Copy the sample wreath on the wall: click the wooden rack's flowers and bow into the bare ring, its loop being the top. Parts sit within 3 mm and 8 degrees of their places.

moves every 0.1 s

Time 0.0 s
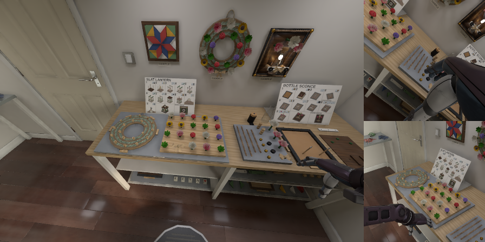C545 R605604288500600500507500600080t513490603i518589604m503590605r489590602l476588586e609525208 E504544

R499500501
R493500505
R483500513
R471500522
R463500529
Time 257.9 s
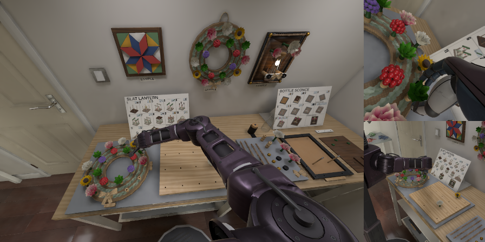C545 R442657349500600500434500575037t511514604i520564605m504563605r491536547l481535543e517582320 E474544

Rt500498500i500502500m500502500
Rt500497500i500504500m500504500
R499495499t500492500i500509500m500509500r500500501l500500501
R499489499t501497500i500503500m500503500r500500502
R500481499t501493500i500507500m501507500r500498505l501498503
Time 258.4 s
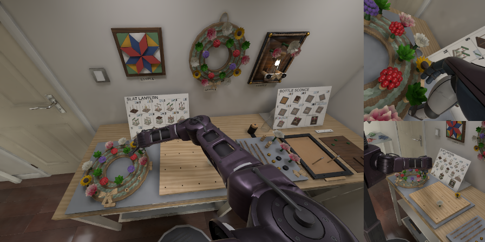C545 R442655349500600500434500576050t512507604i520571605m504570605r491536549l481535544e517582320 E474544

R503474499r500499503l501497504
R513470503r500498505l501498504e516479511
R525473506501501499500m500502500r500499504l500500503
R537483510
R546492513501500498500l500500502
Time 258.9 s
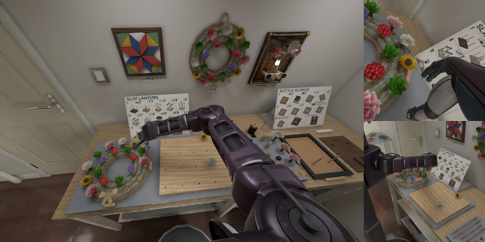C545 R452644352501600501435500576060t512503604i520575605m505575605r491534555l482533549e527574325 E474544

R552498515501499498500
R556499516502500498500e546490501
R557500516502500498500
R557499515501500498500
R557500516501500498500
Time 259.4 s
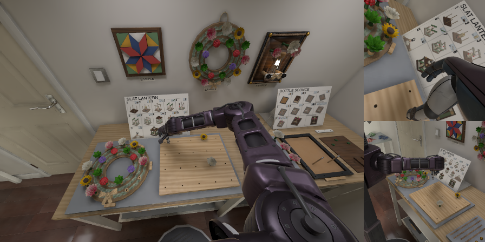C545 R479643360504600504435500576060t512503604i520575605m505576605r491534555l482533550e549570324 E474544

R557499516501500498500
R557500516502500498500e538488490
R558499517502500498500
R557500516502500498500
R557499516501500498500
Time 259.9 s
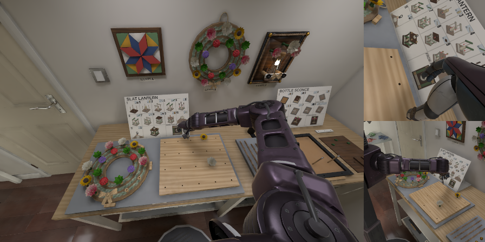C545 R503643368506600506435499576060t512503604i520575605m505576605r491534555l482533550e567565319 E474544

R557500516501500497500
R555499517
R551500515502500498500
R545501513
R537508510502500498500
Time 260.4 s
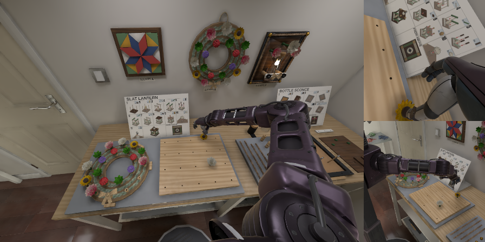C545 R529644375509599508434500575060t512503604i520575605m505576605r491534555l482533550e577562314 E474544

R529514508
R517517505e499511499
R508515502e498513500
R502510500e499510499
hold
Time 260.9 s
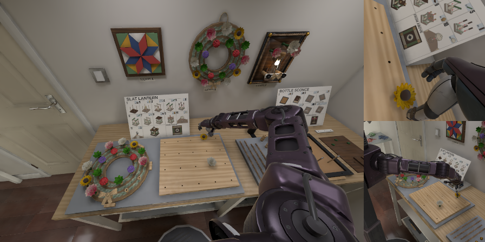C545 R537651378510599509434500575060t512503604i520575605m505576605r491534555l482533550e577566313 E474544

hold
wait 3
R499500498
hold
hold
R499499498
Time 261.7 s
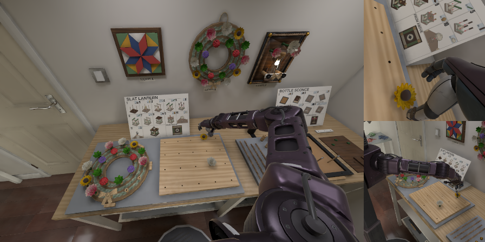C545 R537651378510599509434500575060t512503604i520575605m505576605r491534555l482533550e577566313 E474544

hold
R499499498
R499506498
R499519498
R499527499t500506500i500495500m500495500
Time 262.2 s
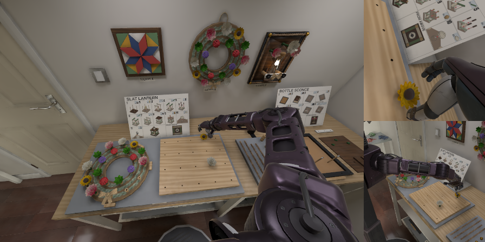C545 R537654378510599509434500575060t512503604i520575605m505576605r491534555l482533550e576568314 E474544

R498524499
R499515499t500502500i500499500m500499500
Rt500506500i500497500m500497500r500500499l501500499
Rt500501500i500499500m500499500r500500501l501500500
R499499498t500505500i500497500m500497500r500500499l500500499
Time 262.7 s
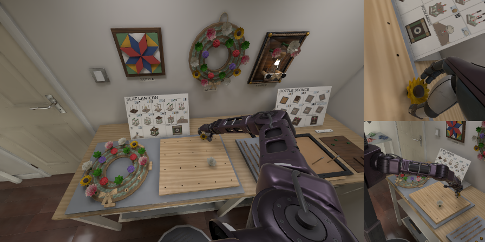C545 R537661378510599509434500575048t512509604i520571605m505570605r491534555l482533550e573572315 E474544

Rt500506500i500496500m500497500r500500498l500500498
Rt500507500m500496500
Ri500496500r500500498l501500498
Rt501507500i500495500r500500498l501500498
Rt501507499m500496499r500500498
Rr500500498l500500498
hold
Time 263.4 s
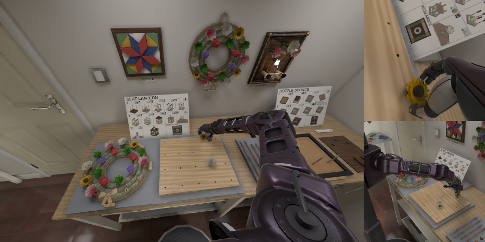C545 R537661378510599509434500575046t513510604i520569605m505569605r492534551l482533546e573572315 E474544

R499498498
R499488498
R499475498i499496500m500497500r500501499l500501499
R499463499
R498458497
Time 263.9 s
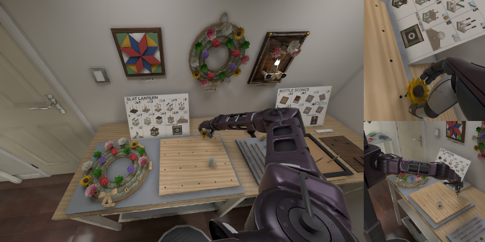C545 R537651378510599509434500575046t513510604i520569606m505569605r492534549l482534545e577568313 E474544

R494457494500499500500
R487460490500496500500e514480492
R477468484500493500500e507484497
R469480477499490500500
R460491470499488500500
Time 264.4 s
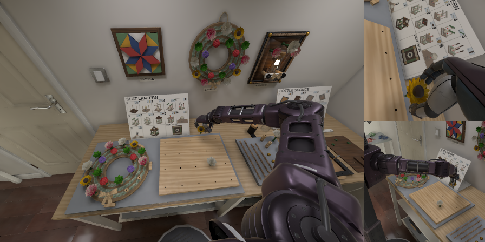C545 R530637373510599510429500570046t513510604i520569606m505569605r492534549l482534544e582560311 E474544

R455496467500486500500
R451499464500484500500
R449500463500483500500
R449500463500483500500
R449500463500484500500
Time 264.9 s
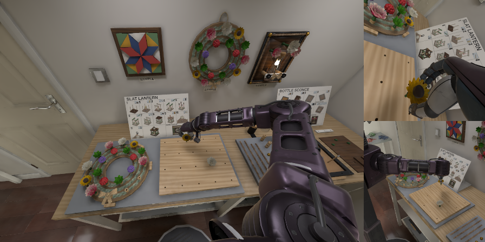C545 R507636357507599513413500550046t513510604i520569606m505569605r492534549l482534544e578561314 E474544

R449499463500484500500e477501514
R449500463499484500500
R449500463499484500500
R450501463499483500500
R450500463500483500500
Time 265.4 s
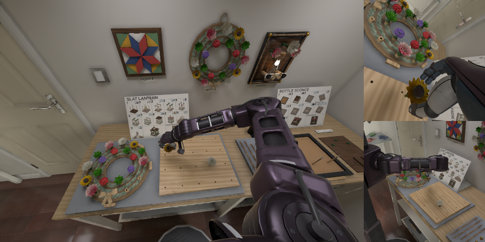C545 R484636340504599513403501525046t513510604i520569606m505569605r492534549l482534544e564563321 E474544

R450499463500484501500e460503513
R449499463500484501500e456502512
R450499463500484500500
R453499466500484500500
R457500468500486500500
